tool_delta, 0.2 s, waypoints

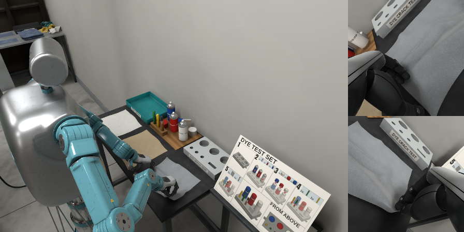R -68 982 782, 2 100 1, 79 -2 62, 0, tips 9 45 123, 21 44 124, 4 58 124. L -195 1020 948, -7 100 -6, -80 -9 -59, 58, tips 15 -10 125, 21 -82 125, 4 -83 125. Base. Camera 1038, -2 57 82, 100 4 0

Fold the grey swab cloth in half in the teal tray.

R500500500t510529484i496482490m501493497 L495493499501500499503t500500500i499496500m500498501
